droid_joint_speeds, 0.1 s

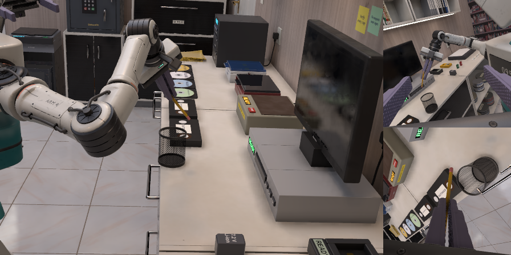R joints 112 94 -82 124 -83 76 134, 441 -360 222, 62 21 -76, -78 24 -57, 6. L joints 49 32 5 117 -53 86 -24, 320 110 385, -13 -99 -7, -98 14 -14, 128. Torso joints 336. Camera -455 -1213 632, 70 60 -38, 67 -74 6

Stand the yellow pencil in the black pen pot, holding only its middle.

[-0.07, -0.07, -0.01, -0.02, 0.15, -0.11, 0.59, 1.00, 0.00, 0.00, 0.00, 0.00, 0.00, 0.00, 0.00, 0.00, 0.000]
